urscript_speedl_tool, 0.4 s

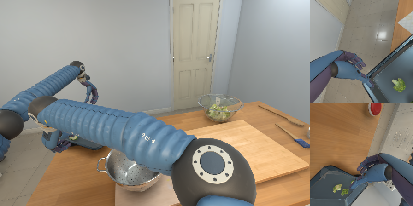R -393 385 500, 0 61 79, -60 64 -49, 46, tips 15 11 144, 23 72 142, 6 72 142, -10 72 137. L -480 389 889, -17 91 -38, -38 -42 -82, 54, tips 15 -7 144, 23 -76 142, 6 -76 142, -11 -77 137. Camera 559, -3 43 90, 100 7 0

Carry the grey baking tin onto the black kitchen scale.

halt
